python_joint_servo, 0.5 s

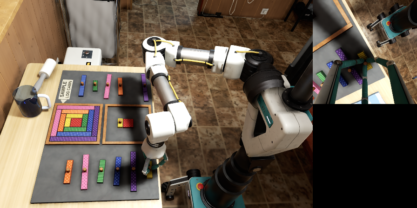R joints 87 25 -89 128 82 -93 -16, 424 33 43, 0 0 -100, -49 87 0, 10, tips 0 -10 200, 10 6 200, -10 6 199. Torso joints 287. Base. Camera 530 456 953, -13 -63 -77, -99 7 11
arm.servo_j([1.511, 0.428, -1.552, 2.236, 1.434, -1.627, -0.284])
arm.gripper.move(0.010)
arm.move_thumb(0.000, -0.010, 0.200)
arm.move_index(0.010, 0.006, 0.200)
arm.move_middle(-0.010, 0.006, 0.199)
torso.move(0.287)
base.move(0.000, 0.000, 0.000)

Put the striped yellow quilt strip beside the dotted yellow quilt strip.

arm.servo_j([1.562, 0.613, -1.484, 2.280, 1.524, -1.647, -0.833])
arm.gripper.move(0.000)
arm.move_thumb(0.000, -0.007, 0.198)
arm.move_index(0.005, 0.003, 0.198)
arm.move_middle(-0.006, 0.003, 0.198)
